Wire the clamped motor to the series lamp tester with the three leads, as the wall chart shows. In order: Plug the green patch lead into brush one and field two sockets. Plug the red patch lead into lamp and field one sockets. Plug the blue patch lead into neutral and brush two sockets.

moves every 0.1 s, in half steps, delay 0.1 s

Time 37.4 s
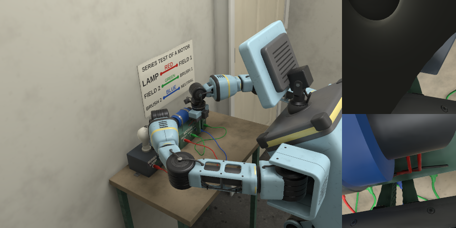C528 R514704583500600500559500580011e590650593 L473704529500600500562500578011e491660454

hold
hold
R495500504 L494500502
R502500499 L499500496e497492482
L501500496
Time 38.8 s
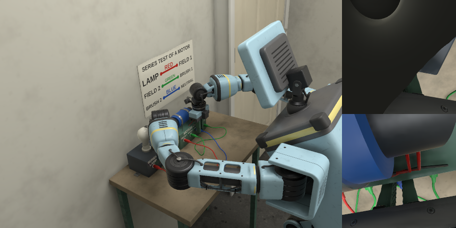C528 R514704583499600500560500580011e591650594 L473704529499600501562500579011e490659453

hold
hold
R502492499 L500492500
R505474496 L503474495
R511454495 L509454489
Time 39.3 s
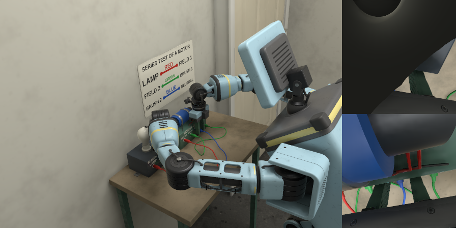C528 R514704583500600500560500580032e590649594 L473704529499600501562500578032e490659453

R520436492 L516436483
R531426491500500500540 L519426473500498500540
R545424488500500500540 L524424461500500500540e497466463
R559434486500500500540 L528432449500500500540e497456451
R569446487500500500540 L534446439499500498540e498454440
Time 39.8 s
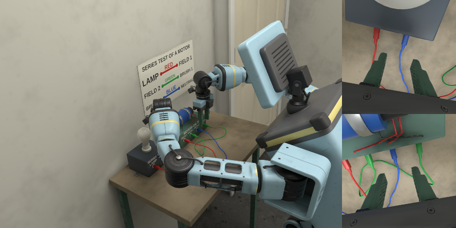C528 R521687580499600500559500580050e596641597 L477687522499600501562500579049e490652447

R569460487499500498540 L533462438499500498540e503462434
R560478490499500498531 L529478445499500498532
R544490493 L521490460e504486457
R522498497 L511498480
hold
